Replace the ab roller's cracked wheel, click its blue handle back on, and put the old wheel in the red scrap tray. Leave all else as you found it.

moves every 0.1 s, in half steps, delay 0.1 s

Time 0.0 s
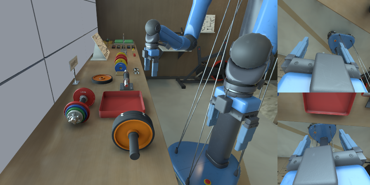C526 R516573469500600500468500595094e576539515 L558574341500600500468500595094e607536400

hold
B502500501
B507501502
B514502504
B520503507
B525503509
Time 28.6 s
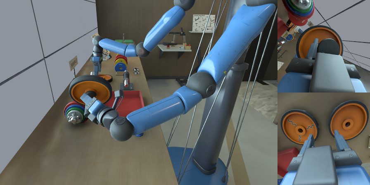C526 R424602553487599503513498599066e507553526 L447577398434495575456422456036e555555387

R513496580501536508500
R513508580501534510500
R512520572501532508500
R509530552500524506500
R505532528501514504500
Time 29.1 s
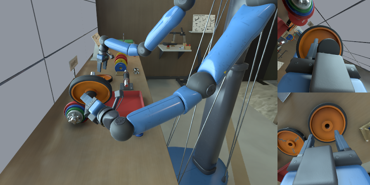C526 R427606572482598508542500591066e510553533 L447577399434495575456422456036e555555387

R503520509
R501504504
hold
hold
hold
hold
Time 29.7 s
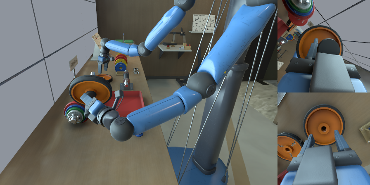C526 R428609574482598509544500590066e510554533 L447577398434495575456422456036e555555387

R494524502
R489548506
R489554506
R490546508
R493534505
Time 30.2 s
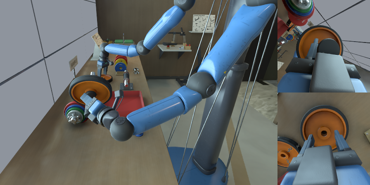C526 R425620575482598509544500590066e507551535 L447577398434495575456422456036e555555387

R497520503501500502460
R498510501501500502460
R500504500500500500460
hold
R500498500500500500460
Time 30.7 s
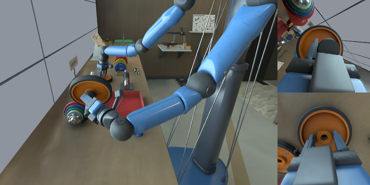C526 R424623575481598509544500590046e506549535 L447577398434495575456422456036e555555387

R500498500500500500460
R501498502500500500490
R503498501500500500490
R503498501500500500490
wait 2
R501474497498500501500
R501446491496500499500
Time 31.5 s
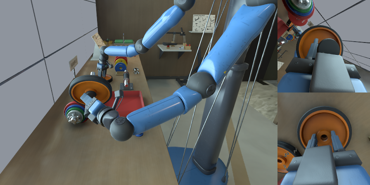C526 R425622576482598509544500590046e506550535 L447577398434495575456422456036e555555387

R505426471489500498500
R510416450482500498500
R514420430478500497500
R514428417475500496500
R514436411473500497500
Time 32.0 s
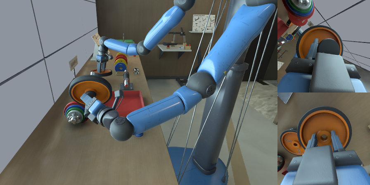C526 R427603563483598495545512589046e509553532 L447577398434495575456422456036e555555387

R516442406473500497500
R517448401475498496500
R516450399476500498500
R516452399473502503500
R516456399475504508500
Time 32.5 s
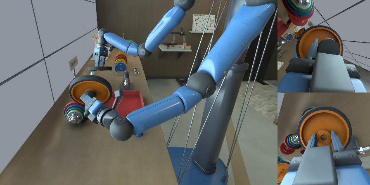C526 R430588537485595473545531584046e511556526 L447577398434495575456422456036e555555387

R515456397474504511500
R515458395473504507500
R515460395471502502500
R517462395472500499500
R518462394471498495500
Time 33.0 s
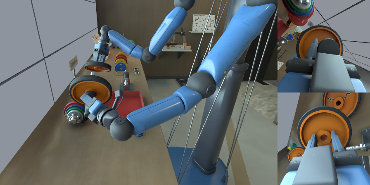C526 R434577508478585451545553572046e517561519 L447577398434495575456422456036e555555387

R518464394471496491500
R521466395473494488500
R521466395475492488500
R521466395476492487500
R520468394477494489500
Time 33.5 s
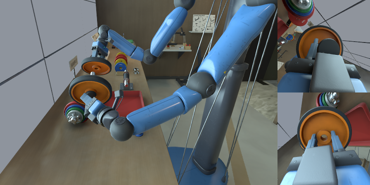C526 R439568479488572431548565560046e516561512 L447577398434495575456422456036e555555387

R518470394475496494500
R519470396473498497500
R519472396475500496500
R517474401476502498500
R514482419482502498500
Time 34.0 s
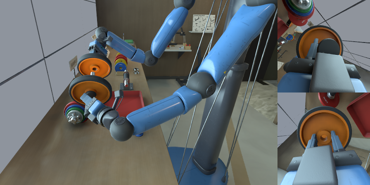C526 R443560450494555417550574545046e519563504 L447577398434495575456422456036e555555387

R511490441489500498500
R505496471
R502498493
hold
hold
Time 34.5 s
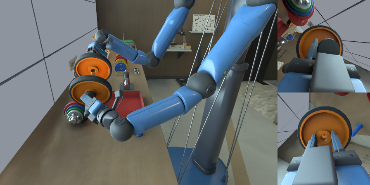C526 R445559440494549413551576540046e520563502 L447577398434495575456422456036e555555387

R501502491498500501500
R502506480
R504508475
R504508475
R506512468
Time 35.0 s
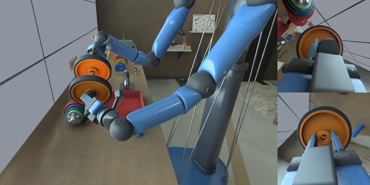C526 R445560435494549413551576539046e521563500 L447577398434495575456422456036e555555387

R508516457
R509520446
R509522442
R509522442
R511522445
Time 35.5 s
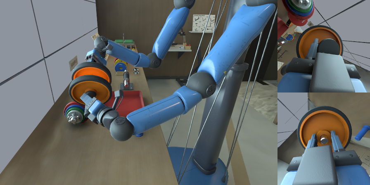C526 R447566421494549413551576540046e522563495 L447577398434495575456422456036e555555387

R507514459
R506508475500500500520
R504504488
hold
R500498500
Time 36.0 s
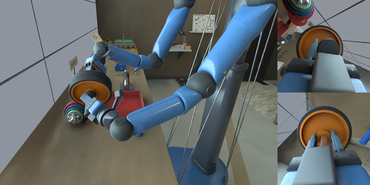C526 R448570413494549413551576540057e523563493 L447577398434496575456422456036e555555387

hold
hold
R503498501
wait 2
R498488526
R495478553
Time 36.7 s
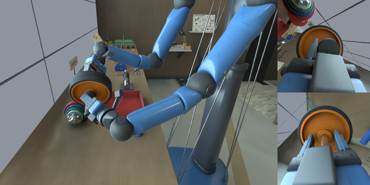C526 R448569415494549413551576540066e523563494 L447577398434496575456422456036e555555387

R490468575
R493462585
R514462565505496502500
R539466533511490507497
R557476499518482509500 L502496499503500501500
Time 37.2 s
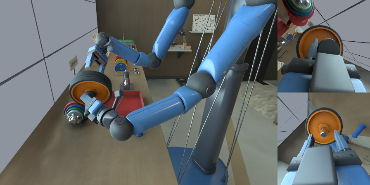C526 R450560432495552415548576544066e523564499 L447577399434496575456422457036e555555387

R566486477525478510500
R569492466527476512500
R569498466525476512500
R567502466525478512500
R569506466524478515497
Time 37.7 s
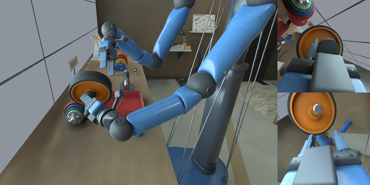C526 R468558424505571430528566570063e524563492 L447577398434495575456422456036e555555387

R571510461520478521500
R574518457517480524500
R570526459517482526500
R565534463519480523500
R558542467522478520500
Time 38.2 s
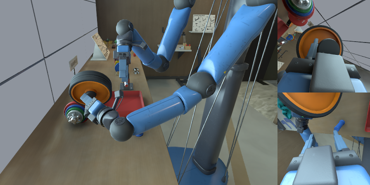C526 R487565412500584446499554584060e534566485 L447577398434495575456422456036e555555387

R550548472524478519500
R539552478525480517500
R533556484524480515500
R528558488525478512500
R521560495529480511500
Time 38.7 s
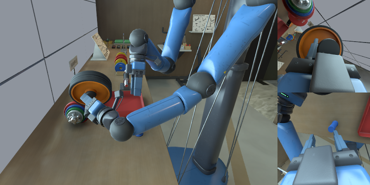C526 R497580406496594467474531592060e540566481 L447577398434495575456422456036e555555387

R516562499530482509500
R513564500529482505500
R507558502525488500500
R503546503519492500500
R503524503510496499500
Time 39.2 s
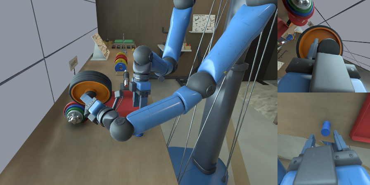C526 R500596406495600491461506592060e541565476 L447577398434495575456422456036e555555387

R503506501
R501498502500500500500
hold
R503502501502500499500
R503520503507500495500
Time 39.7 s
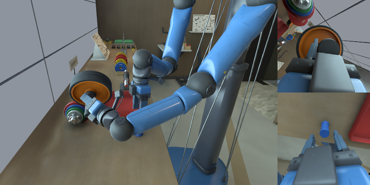C526 R500598407496600494460504592060e541564476 L447577398434495575456422456036e555555387

R503540503513500494500
R503560503511500494500
R503574501
R503572501
R503560501
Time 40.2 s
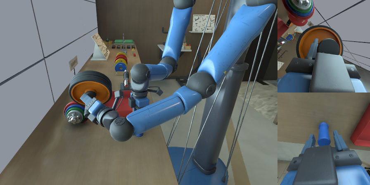C526 R500614407500600501460500592060e541564475 L447577398434495575456422456036e555555387

R501542502
R500528500499500503460
R500514500499500503460
R502504499500500500460
hold
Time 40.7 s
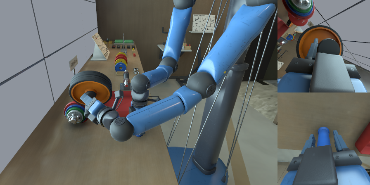C526 R500622407500600500460500592059e541565476 L447577398434495575456422456036e555555387

hold
R501498502500500500460
R501498502500500500467
hold
hold
R499476503498500501500
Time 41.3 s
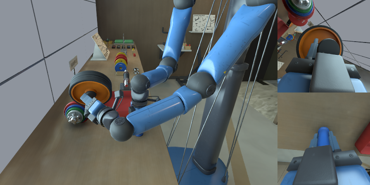C526 R500622407500600500460500592033e541564476 L447577398434495575456422456036e555555387

R494450506494500500500
R481432517482500498500
R464426531471500495500
R454426539466500495500
R449428543465500495500
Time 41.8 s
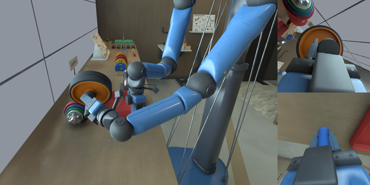C526 R494606412502599484460516590033e541567484 L447577398434495575456422456036e555555387

R447432544464500493500
R445434544464500493500
R445436544465500495500
R443436543465500495500
R441436544465500495500
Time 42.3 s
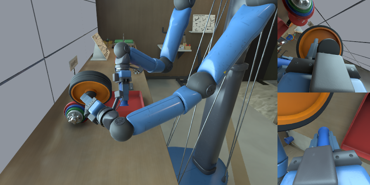C526 R479588424506587451462548579033e536568494 L447577398434495575456422456036e555555387

R442436546465500495500
R440438546465500495500
R437436545463500496500
R438436542465500495500
R436436541465500495500
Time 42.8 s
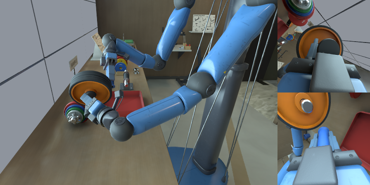C526 R462570437510564424464574558033e525565500 L447577398434495575456422456036e555555387

R432438536465500495500
R434444525466500495500
R454466501475500496500
R474488481487502498500
R491498480
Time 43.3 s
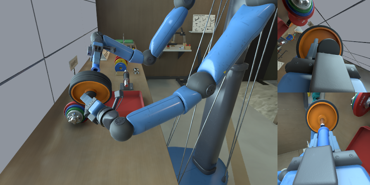C526 R446557443512540409468588534033e514560503 L447577399434495575456422456036e555555387

hold
hold
hold
hold
hold
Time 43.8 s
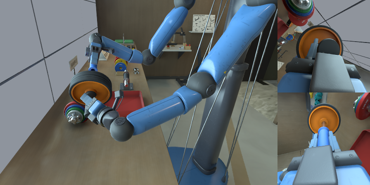C526 R445557441511539409468589534033e514560503 L447577398434495575456422456036e555555387

hold
hold
R503504490
R504508482500498500500
R505510477
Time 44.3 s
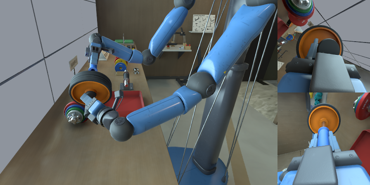C526 R445558439512539409468588534033e514560502 L447577398434495575456422456036e555555387

R504510475
R507514466
R510516456
R510520450
R509522446
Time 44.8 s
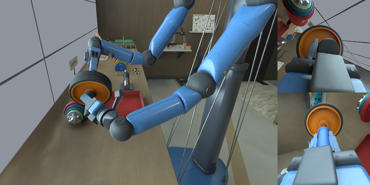C526 R447562429513539409468589534033e515560498 L447577398434495575456422456036e555555387

R508518455
R507512466
R507510472
R506510475
R507512472
